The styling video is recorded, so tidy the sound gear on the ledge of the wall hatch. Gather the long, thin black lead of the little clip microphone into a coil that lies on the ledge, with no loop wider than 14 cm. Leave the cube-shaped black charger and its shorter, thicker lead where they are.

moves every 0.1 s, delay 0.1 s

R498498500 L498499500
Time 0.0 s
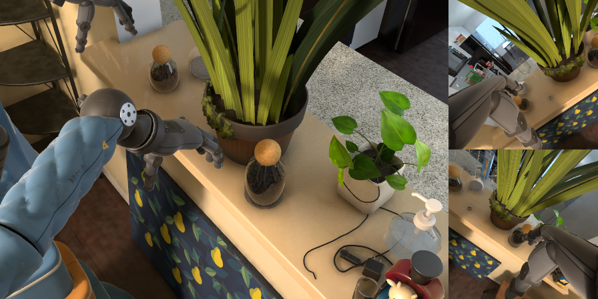C547 R477651381500600500578500562096t517487622i529606624m506607625r482607621e427607294 L435637460500600500422500438096t517513622i529394623m506393625r482393621e374587512

Rm500498500
Rm500481499r501490501
R498499500m500456486r504458495
Ri500499500m500446464r505437468
Rm500460458r503450449
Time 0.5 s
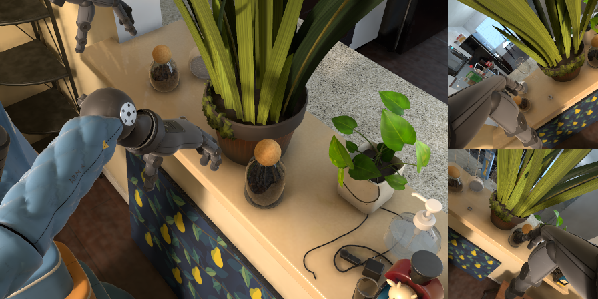C547 R477651381500600500579500562085t517487622i529606624m506572616r485576620e427607294 L435637460500600500422500438096t517513622i529394623m506393625r482393621e374588512

Rm500483470r501479455
hold
Rm500499494r500500493
Rt500502501i500498501m500500496
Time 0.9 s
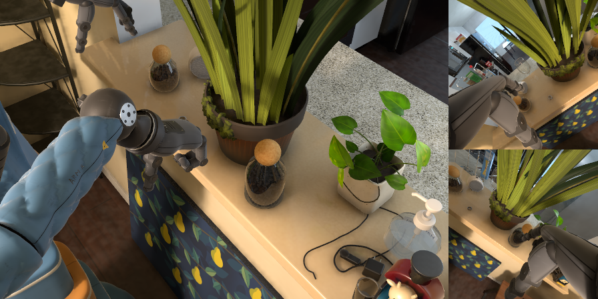C547 R477651381500600500579500562071t517487622i529605624m506544579r487540569e427607294 L435637460500600500422500438096t517513622i529394623m506393625r482393621e374588512

R509499496500501499500t500501501i500499501r500500499
R526500488499503499500t501500500i500497501
R537503484499505499500t500501500i500497501
R539505483499506499500t500503501i500501500
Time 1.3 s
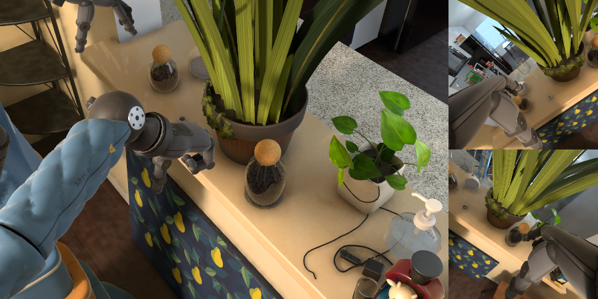C547 R483651378500600499580500560069t517488622i529603625m506544575r487540567e428607294 L435637460500600500422500438096t517513622i529394623m506393625r482393621e374587512

R538506483499507500500t500504501i500500499
R537507483499507500500t500509503i500494502m500500499r500500499
R536509484499508499500t500503501i500497500
R533511486499509499500t500503500i500497500
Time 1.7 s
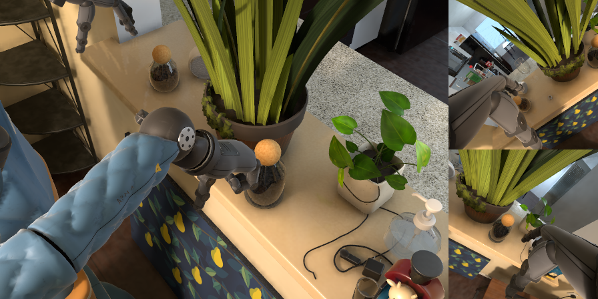C547 R501655371500600498585501552062t517493623i528599625m506544575r487540567e433609296 L435637460500600500421500438096t517513622i529394623m506393625r482393621e374588512

R530512488500509500500i500498499
R527512490500509500500t500503499i500497499r500500501
R523512492500509499500t500504500i500496500
R520513493500509499500t499505500i499496500m500500501
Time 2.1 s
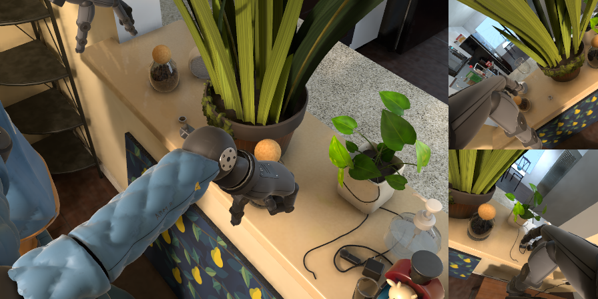C547 R517661365499600498592502539055t517497624i528594625m506544574r487540567e441613300 L435637460500600500421500438096t517513622i529394623m506393625r482393621e374587512

R518513494500508499500t499505499i499494497
R517513495500508500500t500505498
R515514496500509500500t500505494i500495494
R513514498500509499500t500510498i499494500m500500499r500500499
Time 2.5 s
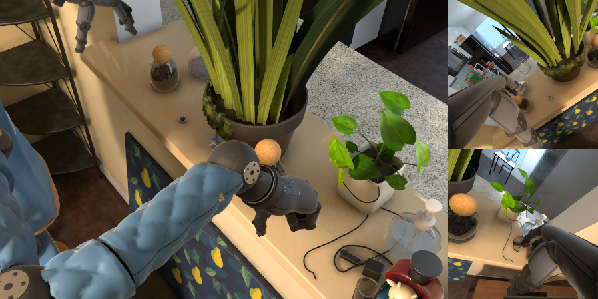C547 R525667362499600498596502528046t517503623i527587623m506544575r487540567e445616302 L435637460500600500422500438096t517513622i529394623m506393625r482393621e374587512

R511513499500509499500t501517499i499484499m500500497r500500497
R510513499500509499500t500501495i500497493m500499500r500500499
R509513500501509499500t500496494i501503493m500500501r500500501
R507514501501508499500t500494494i501505494
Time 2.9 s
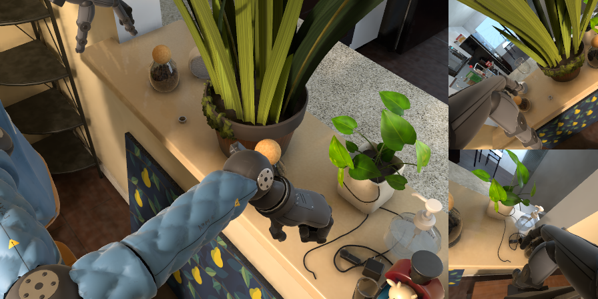C547 R531674362499600499599501514027t518516619i526575619m506544574r487540565e450621304 L435637460500600500422500438096t517513622i529394623m506393625r482393621e374587512

R505514503500508499500t500501494i500499494
R504514503500509499500t500504493i500496495
R504514503500509499500t500504495i500496497
R503515504500509499500t500504497i500496499
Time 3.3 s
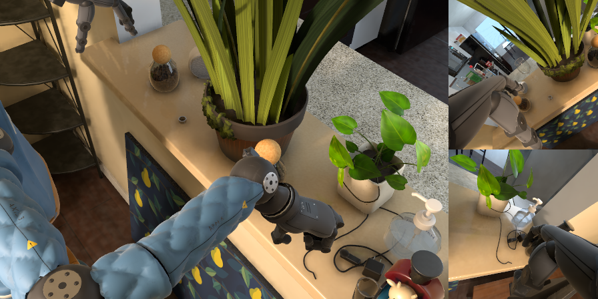C547 R534681362500600500600500501031t517513610i527578610m506544575r487540567e453625307 L435637460500600500422500438096t517513622i529394623m506393625r482393621e374587512

R501515504500509500500t500504499i500495500
R501516503500509500500t500505500i500495500
R501517503500509500500t500505500i500495500
R500517504500509500500t500504500i500495500
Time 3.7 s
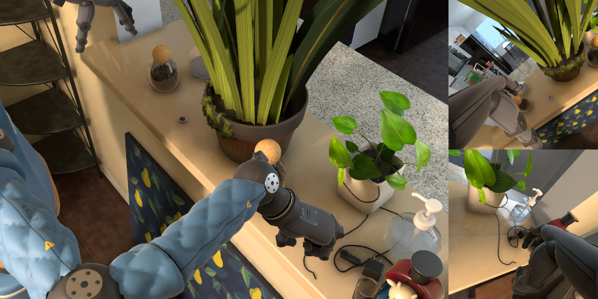C547 R536688364500600500599500487023t517518608i526572609m506544575r487540567e457631310 L435637460500600500422500438096t517513622i529394623m506393625r482393621e374587512

R499516504500509500500t500508500i500495500
R499516504499509499500t500504499i500498499
R499512503499507499500t500506498i499492497m500500498r500500498
R498505502t500498500i500498500m500499500r500501500
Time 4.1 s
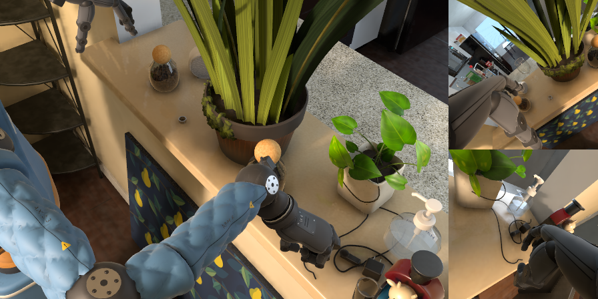C547 R537697366500600500596500474013t517525608i526567609m506544575r487540567e460636314 L435637460500600500422500438096t517513622i529394623m506393625r482393621e374587512

Rt500501501r500500501
Rt500503499i500497499m500499500r500500501
Rt501512496i499489495m500500497r500500497
Rt500501500i500499500m500501500r500500499
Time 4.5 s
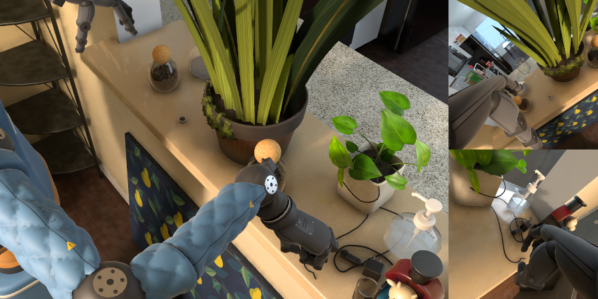C547 R537698366500600499596500471007t518529607i525561607m506543574r487540567e460638315 L435637460500600500421500438096t517513622i529394623m506393625r482393621e374587512

Ri500506503r500500501
R497496500
hold
hold
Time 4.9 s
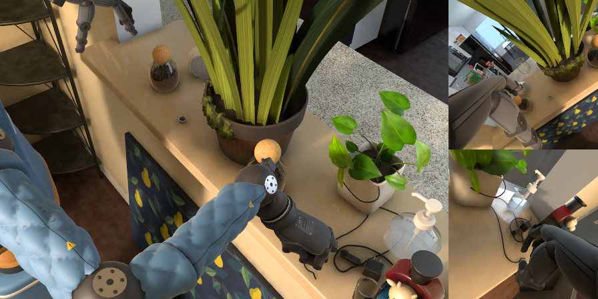C547 R536698366500600499596500471008t518529607i526564609m506544575r487540567e460637314 L435637460500600500421500438096t517513622i529394623m506393625r482393621e374587512

hold
R498508502
R498518503
R498519503
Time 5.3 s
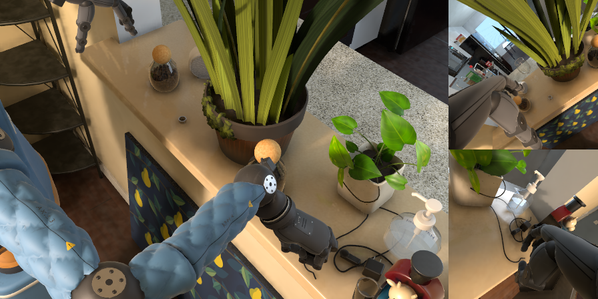C547 R536699366500600499596500471009t517529607i526565609m506544575r487540567e460638315 L435637460500600500421500438096t517513622i529394623m506393625r482393621e374587512

R498515502
R498513500
R498510500
R498507500
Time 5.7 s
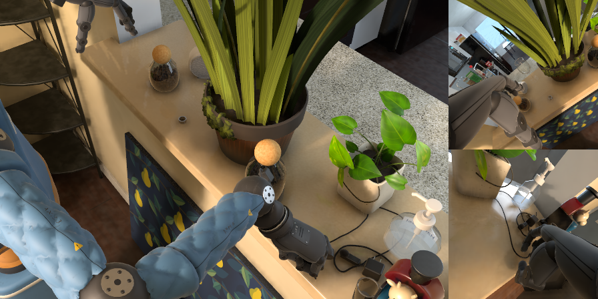C547 R536707367500600499596500471009t518529607i526565609m506544575r487540567e461641316 L435637460500600500422500438096t517513622i529394623m506393625r482393621e374587512

R498506500
Rt500499501
hold
hold
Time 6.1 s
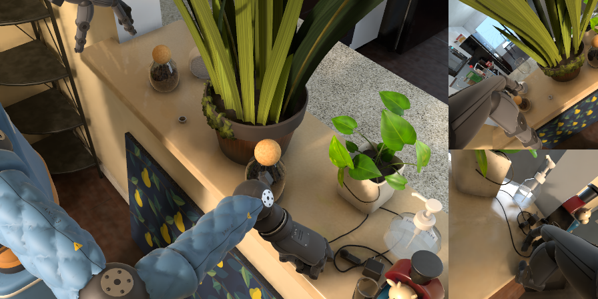C547 R536709367501600500596499471009t518529607i526564608m506544575r487540567e461642316 L434637460500600500422500438096t517513622i529394623m506393625r482393621e375587512

R497502500
R497499500t500502501i500498501
R497498500t500504501i500496501
Ri500495500
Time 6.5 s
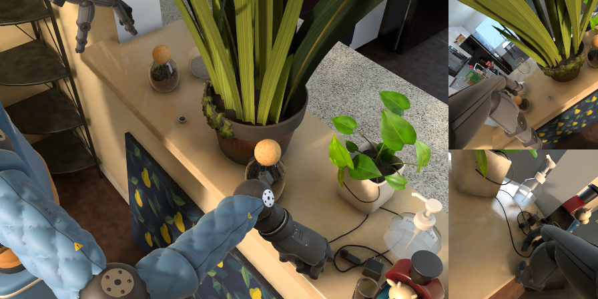C547 R536708367501600500596499471008t518529607i526564609m506544575r487540567e461642316 L435637460500600500422500438096t517513622i529394623m506393625r482393621e375588512

R497499501i500495500
Rt500502500i500495500
Ri500495500
Rt500503500i500495500
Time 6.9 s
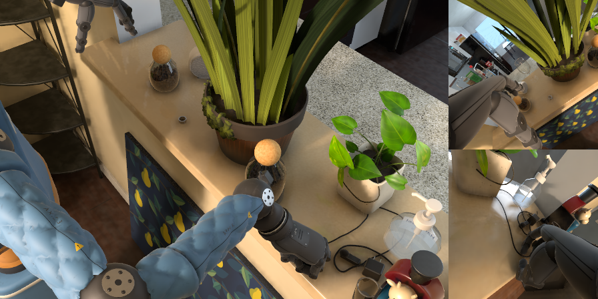C547 R536708367500600500596500471001t518533607i525557609m506544575r487540567e461642316 L435637460500600500421500438096t517513622i529394623m506393625r482393621e374587512

Rt500503500i500495500
Rt500504500i500495500
Rt500504500i500496499
Ri500496499
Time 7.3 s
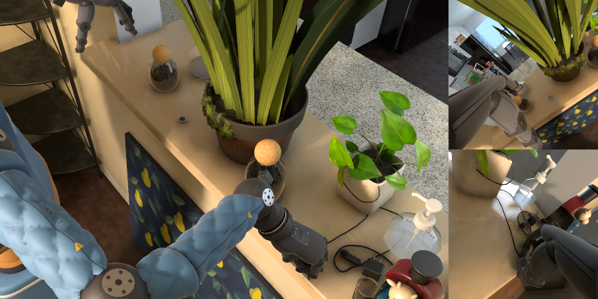C547 R536708367500600500596500471000t518537607i524550609m506544575r487540567e461642316 L435637460500600500422500438096t517513622i529394623m506393625r482393621e374587512

Rt500504500
hold
Rt500501499i500498499
Rt500504498i500496497m500500498r500500498
Rt500506497i499493496m500500497r500500497
Rm500500497r500500497
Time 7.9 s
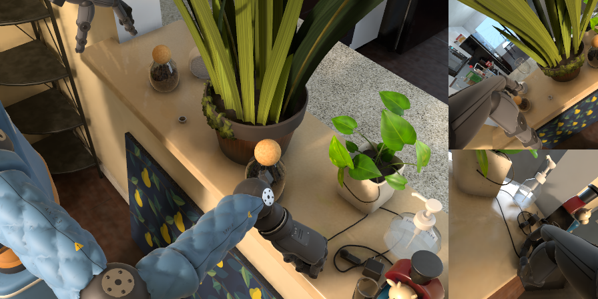C547 R536708367500600500596500471000t518538607i524550609m506544574r487541566e461642316 L435637460500600500422500438096t517513622i529394623m506393625r482393621e374587512

R499496500m500500497r500500497
R499494500m500500497r500500497
R500491499m500500497r500500497
R500489499i500494495m500500497r500500497
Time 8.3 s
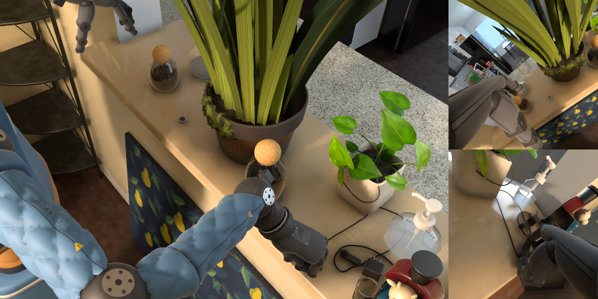C547 R536708367500600499596500471000t518538608i524549609m506544570r487541562e461641316 L435637460500600500421500438096t517513622i529394623m506393625r482393621e374587512

R501488500m500500497r500500497
R503487500500499500500t501507497m500500497
R505487499500497500500m500500497r500501498
R507487499500496500500
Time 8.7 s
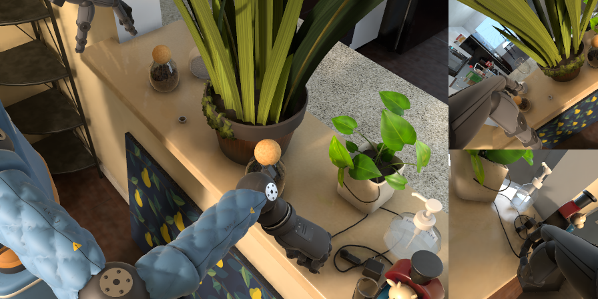C547 R538703367500600500596500472000t518538608i524550609m506544566r487541558e461640316 L435637460500600500421500438096t517513622i529394623m506393625r482393621e374587512

R511486498500493500500m500501498r500501499
R512487498500491500500r500501499
R508491499500494499500r500501499
hold
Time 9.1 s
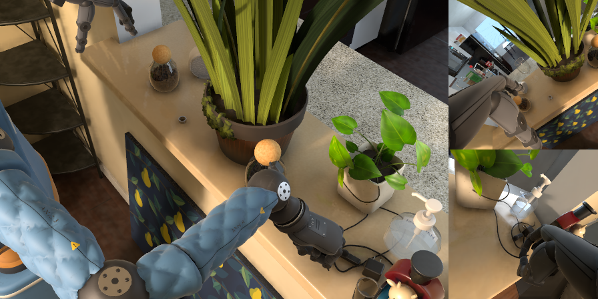C547 R542698366500600499598500482000t518538608i524550609m506545563r487542557e461639316 L435637460500600500422500438096t517513622i529394623m506393625r482393621e374587512

R498498500
hold
hold
hold
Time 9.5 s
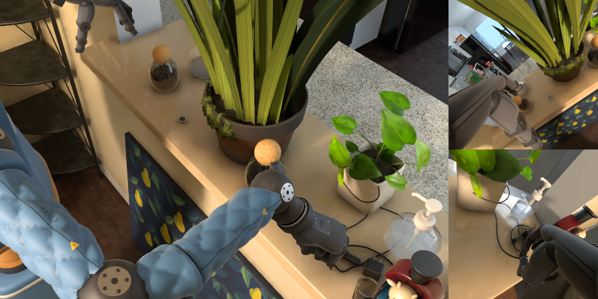C547 R543698366500600500599500483000t518538608i524550609m506545563r486543556e461639316 L435637460500600500421500438096t517513622i529394623m506393625r482393621e374587512

R507491497500496500500
R516484493500491500500
R517479491501488500500
R514477490500487500500
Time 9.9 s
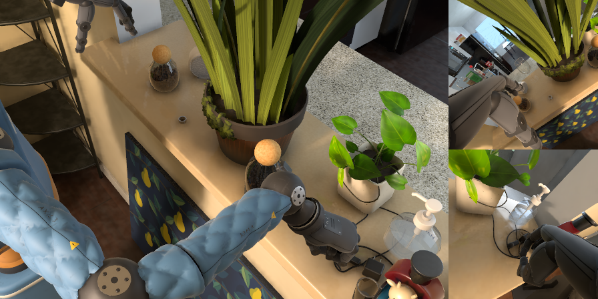C547 R549693364500600500600500495000t518538608i524550609m506545563r486543556e462638316 L435637460500600500422500438096t517513622i529394623m506393625r482393621e374587512

R507474488500487500500
R498475488500488500500
R491478488500492499500
R486484488500495499500
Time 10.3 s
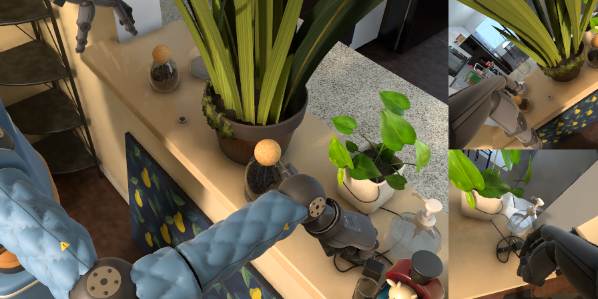C547 R551684359500600500599500511000t518538608i524550609m506545563r486543556e460635314 L435637460500600500421500438096t517513622i529394623m506393625r482393621e374587512

R485487488500497500500
R486488490
R487488492
R488488493
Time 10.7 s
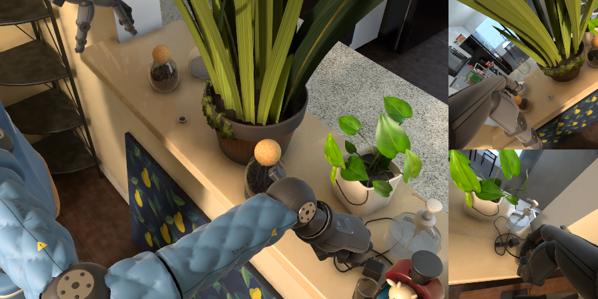C547 R545679354500600500599500514000t518539608i524550609m506545563r486543556e455628309 L435637460500600500422500438096t517513622i529394623m506393625r482393621e374587512

R487486496501500500500
R486485500502499500500
R485486506502499500500
R483487511503499500500e495496496
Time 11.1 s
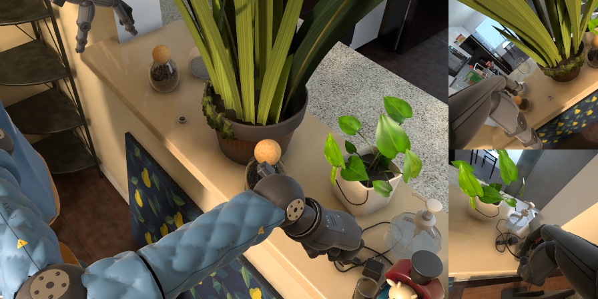C547 R540674353501600501599499515000t518539608i524550609m506545563r486543556e451622305 L435637460500600500421500438096t517513622i529394623m506393625r482393621e374587512

R481487515504499500500
R479487517504498500500
R476485519504498500500
R474483521505498500500
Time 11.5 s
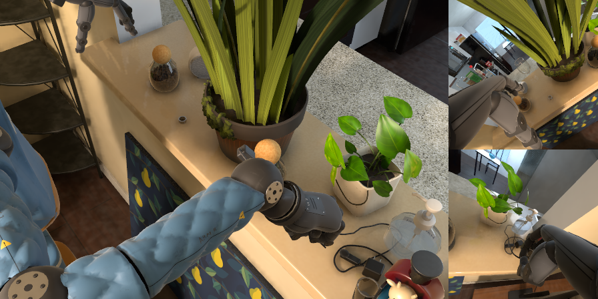C547 R532669360501600507599498517000t518539608i524550609m506545563r486543556e447619303 L435637460500600500422500438096t517513622i529394623m506393625r482393621e374587512

R473480520506499500500
R473478519506499500500
R474476518505498500500
R475475517504498501500
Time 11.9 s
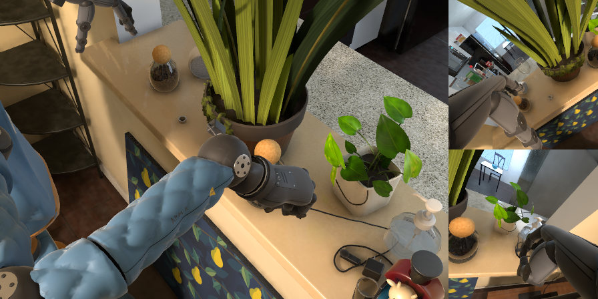C547 R520659370501599516598496519000t518539608i524550609m506545563r486543556e442614300 L435637460500600500422500438096t517513622i529394623m506393625r482393621e374587512

R476476515504498501500
R477477514504498501500
R479478513504498501500
R482480511503499501500
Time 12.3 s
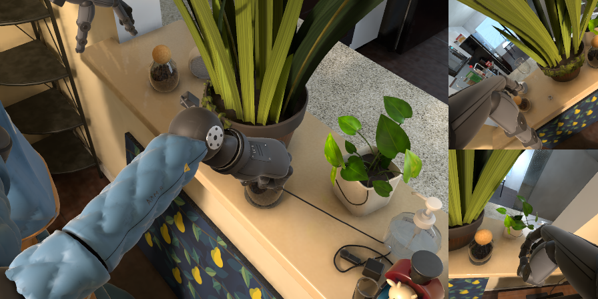C547 R512650376499598521598496521000t518539608i524550609m506545563r486543556e439613299 L435637460500600500422500438096t517513622i529394623m506393625r482393621e374587512

R489488506
R495496502501499500500
hold
R499498500
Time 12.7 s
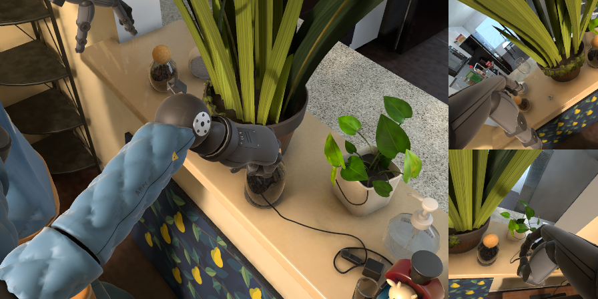C547 R508647378499597523597496522000t518539608i524550609m506545563r486543556e439612298 L435637460500600500421500438096t517513622i529394623m506393625r482393621e374587512

hold
hold
hold
hold
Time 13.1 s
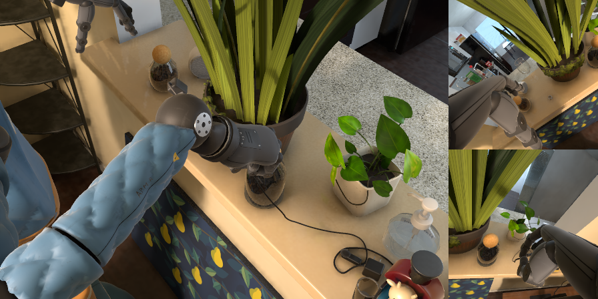C547 R508646378499597523597496522000t518539608i524550609m506545563r486543556e439612298 L435637460500600500421500438096t517513622i529394623m506393625r482393621e374587512

hold
hold
hold
hold
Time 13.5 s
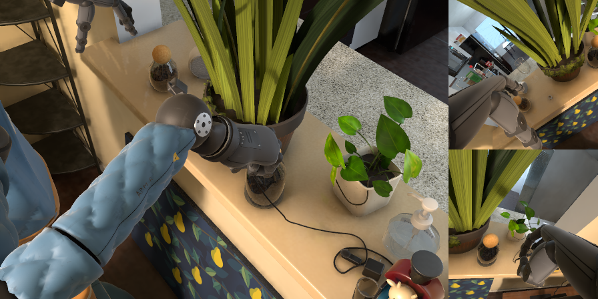C547 R508647378499597523597496522000t518539608i524550609m506545563r486543556e439612298 L435637460500600500422500438096t517513622i529394623m506393625r482393621e374587512

hold
hold
hold
hold
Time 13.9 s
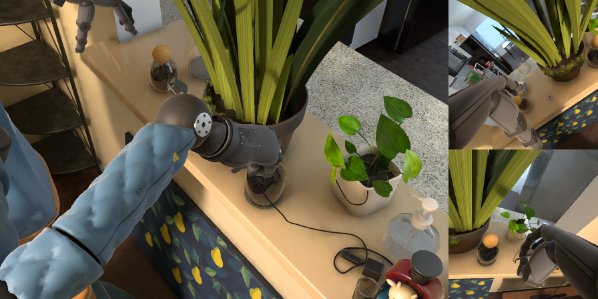C547 R508647378499597523597496522000t518539608i524550609m506545563r486543556e439612298 L435637460500600500422500438096t517513622i529394623m506393625r482393621e374587512

hold
hold
hold
hold
R507505496501498499500
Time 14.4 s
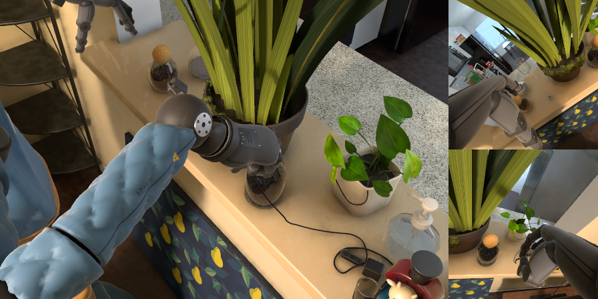C547 R508647378499597523597496522000t518539608i524550609m506545563r486543556e439612298 L435637460500600500422500438096t517513622i529394623m506393625r482393621e374587512

R517513492502495498500
R523516487502491497500
R525515483501488496500
R524512480501486493500
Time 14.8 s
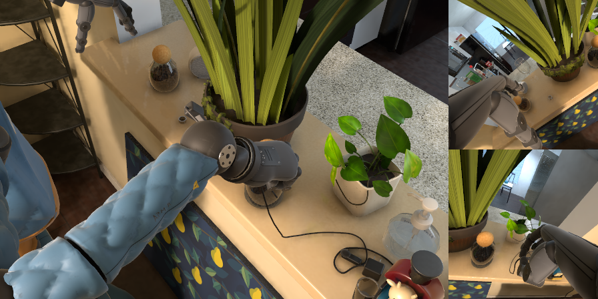C547 R517652374499597525594493532000t518539608i524550609m506545563r486543556e439613298 L435637460500600500421500438096t517513622i529394623m506393625r482393621e374587512

R523509478500485491500
R522507478498485489500
R521507480497486488500
R521505482495487488500
